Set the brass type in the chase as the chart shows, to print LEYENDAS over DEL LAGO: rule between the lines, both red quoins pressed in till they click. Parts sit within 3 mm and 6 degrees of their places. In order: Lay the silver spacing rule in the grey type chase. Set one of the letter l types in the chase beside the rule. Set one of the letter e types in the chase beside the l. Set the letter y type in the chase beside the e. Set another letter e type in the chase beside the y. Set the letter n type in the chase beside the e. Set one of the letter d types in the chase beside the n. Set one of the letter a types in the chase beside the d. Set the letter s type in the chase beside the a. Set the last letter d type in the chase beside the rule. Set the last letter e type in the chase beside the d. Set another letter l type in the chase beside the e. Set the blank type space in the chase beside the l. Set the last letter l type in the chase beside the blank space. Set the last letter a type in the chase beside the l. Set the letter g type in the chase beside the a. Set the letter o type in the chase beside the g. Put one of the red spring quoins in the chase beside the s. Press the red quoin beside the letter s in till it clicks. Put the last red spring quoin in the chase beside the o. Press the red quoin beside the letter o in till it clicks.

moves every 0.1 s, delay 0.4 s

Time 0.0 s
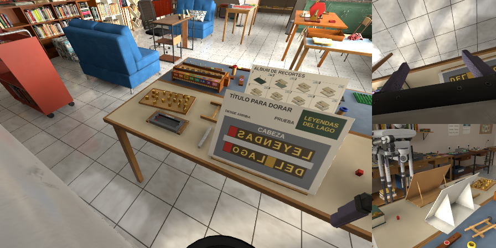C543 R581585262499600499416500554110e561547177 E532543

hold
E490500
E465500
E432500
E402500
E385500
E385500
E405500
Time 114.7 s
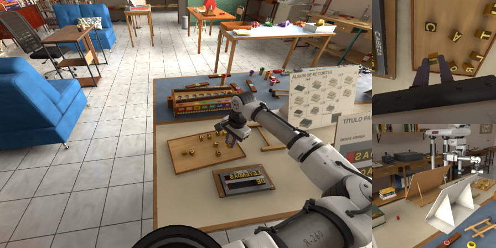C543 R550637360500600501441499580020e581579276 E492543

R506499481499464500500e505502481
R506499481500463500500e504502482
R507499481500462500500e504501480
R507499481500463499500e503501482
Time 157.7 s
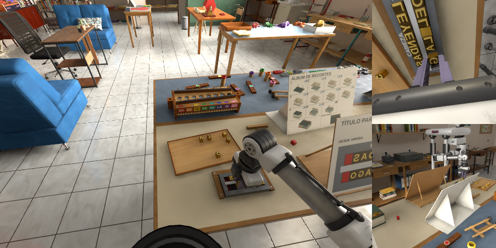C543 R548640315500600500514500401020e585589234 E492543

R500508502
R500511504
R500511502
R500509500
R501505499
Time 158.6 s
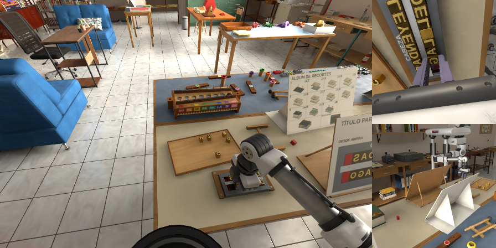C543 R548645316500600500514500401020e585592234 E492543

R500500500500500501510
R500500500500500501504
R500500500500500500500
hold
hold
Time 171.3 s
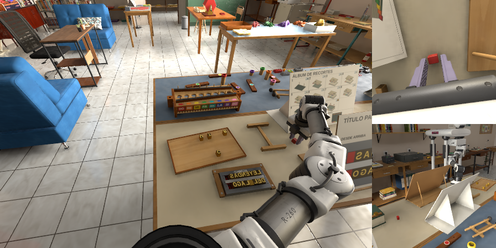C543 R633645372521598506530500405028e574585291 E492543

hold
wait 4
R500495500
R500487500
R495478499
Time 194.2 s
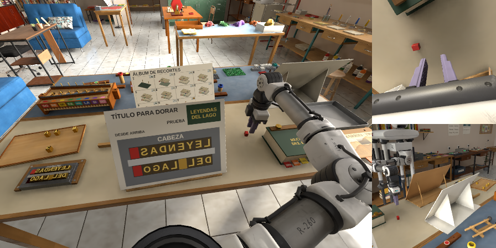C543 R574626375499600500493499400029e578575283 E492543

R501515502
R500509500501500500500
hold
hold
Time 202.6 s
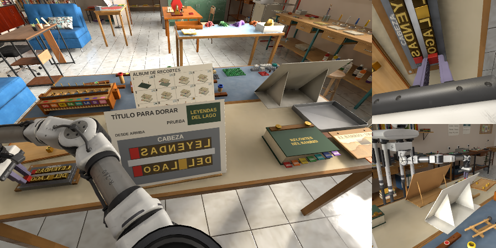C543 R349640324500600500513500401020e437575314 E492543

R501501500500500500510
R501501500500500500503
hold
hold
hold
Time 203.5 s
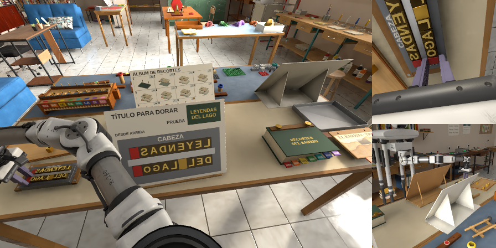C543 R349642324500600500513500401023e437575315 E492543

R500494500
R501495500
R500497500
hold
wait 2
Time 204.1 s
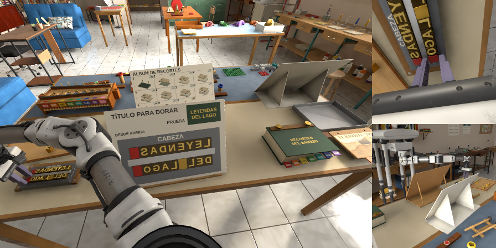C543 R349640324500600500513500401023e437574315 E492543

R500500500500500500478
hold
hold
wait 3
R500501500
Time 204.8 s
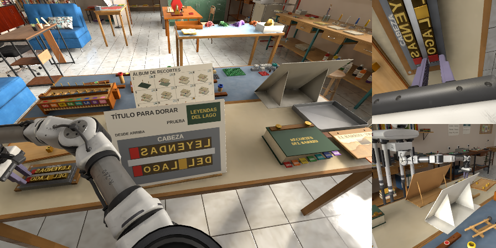C543 R348640324500600500513500401023e437574315 E492543

R500503501
R500505501
R500508500
R500509500
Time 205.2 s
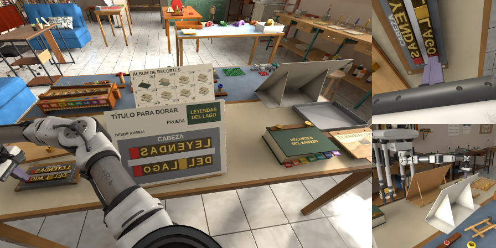C543 R348640324500600500513500401000e437574315 E492543

R500512500
R500514500
R500514500
hold
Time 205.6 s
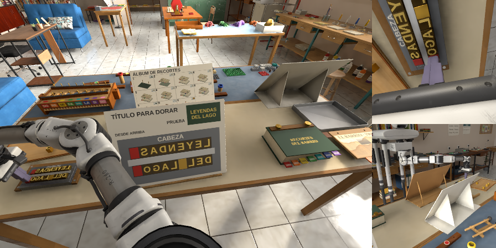C543 R348641325500600500513500401000e437575315 E492543

hold
R500511500
R500506500
R500502500
R500498500
R500496500
R500496500
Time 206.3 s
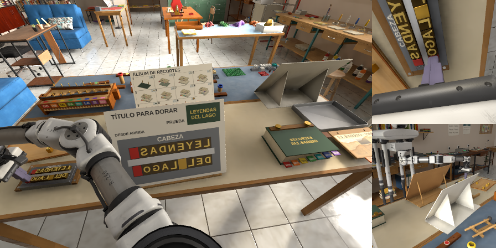C543 R348641325500600500513500401000e437576315 E492543

hold
hold
R500500500500501500523
hold
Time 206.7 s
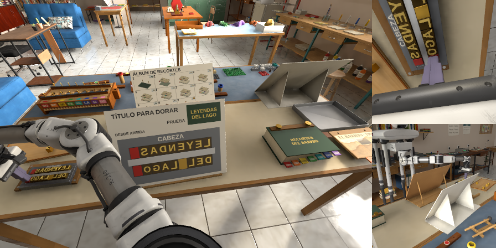C543 R349640325500600500513500401000e437575315 E492543

hold
hold
hold
hold
hold
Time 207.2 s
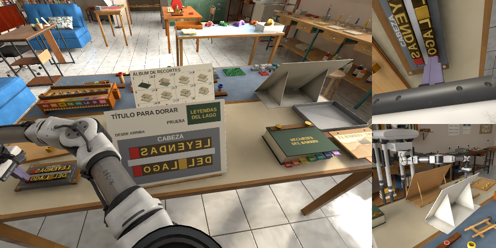C543 R349640325500600500512500401000e437575315 E492543

hold
R499502500e500498499
R499504500e500499499
R500505500
R501506500
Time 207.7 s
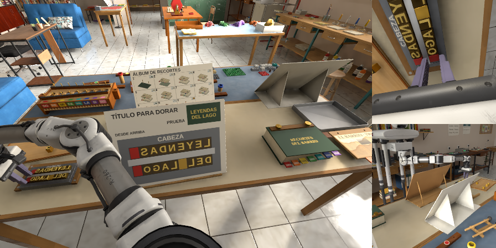C543 R349640325500600500512500401023e437575315 E492543

R500504500
hold
hold
R500500500
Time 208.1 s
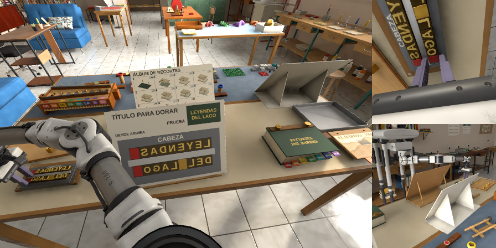C543 R348642324500600500512500401023e437575314 E492543

hold
R500499500
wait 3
R500500500500499500497
hold
R500500500500500500500
hold
R500500501500500500497
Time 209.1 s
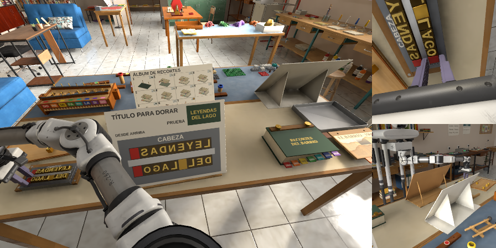C543 R348642324500600500512500401023e437576315 E492543

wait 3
R500500500501500500490
R500500500501500500490
R500500501500500500490
hold
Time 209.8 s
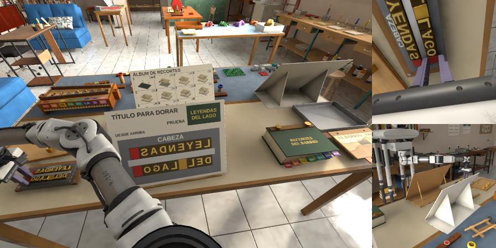C543 R348642324500600500513500401020e437576315 E492543

hold
R500500500
R500499500
R500498500
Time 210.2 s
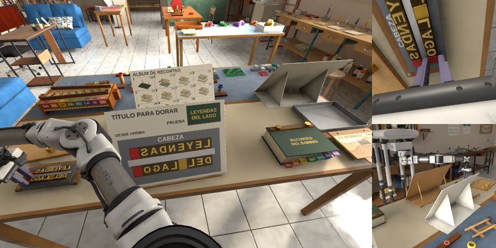C543 R348642324500600500513500401020e437576315 E492543

hold
hold
R500499500500500500510
R500500500500500500503
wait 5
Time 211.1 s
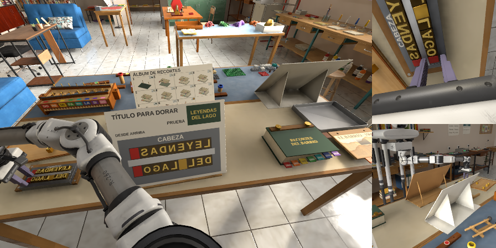C543 R348642324500600500513500401029e437576315 E492543

hold
R500497500
R500492500
R500487500
R500486500
R500491500
hold
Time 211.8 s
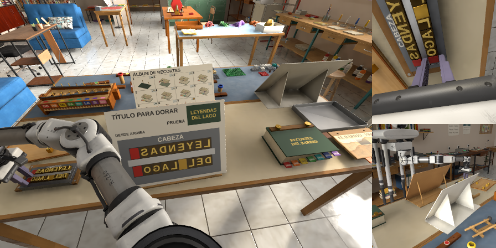C543 R348642324500600500513500401023e437576314 E492543

hold
R506493502500500500540
R512485504500500500540e514487509
R520475507500500500540e522482514
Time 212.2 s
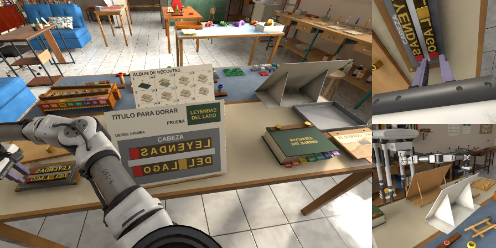C543 R348637324500600500513500401023e437573315 E492543

R527469509500500500540e527479517
R530464511500500500540e532478517
R531464511500500500528e530477514
R527468509
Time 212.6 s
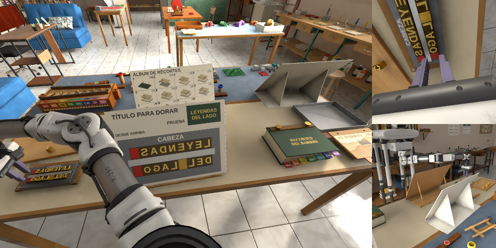C543 R351634325500600500513500401023e440571317 E492543

R522473507
R516481505
R511488504
R505495502
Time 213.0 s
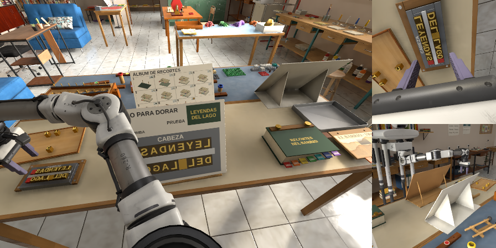C543 R362621329500600501513501401063e453561323 E492543

R502498500
hold
R500500500
hold
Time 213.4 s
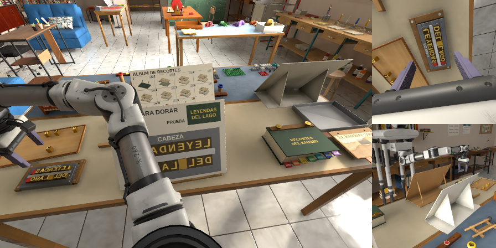C543 R371611331500600501513501401080e460557326 E492543

hold
hold
hold
hold
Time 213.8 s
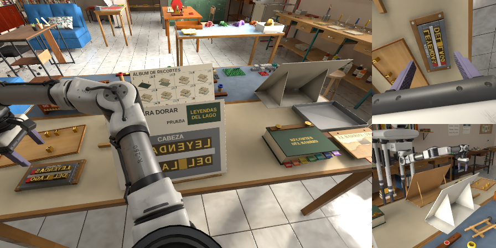C543 R371610331500600501513501401080e461556326 E492543

hold
hold
hold
hold
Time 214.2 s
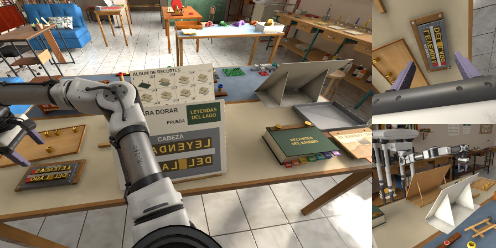C543 R371610331500600501513501401080e460556326 E492543

done
